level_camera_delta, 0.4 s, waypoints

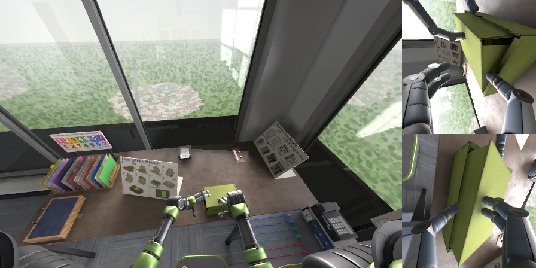R 141 919 307, -26 86 44, -40 -51 76, 43, tips 0 -29 146, 12 33 147, -12 30 147. L 30 903 358, 84 32 43, -33 94 -7, 65, tips 0 41 145, 12 -41 147, -12 -41 146. Base. Camera 1031, 0 69 73, 100 0 0

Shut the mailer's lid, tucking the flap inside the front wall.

R500502497499500500484t500500500i500489498m500496499 L499503499500500500506t500504500i500504499m500504500 B500500500
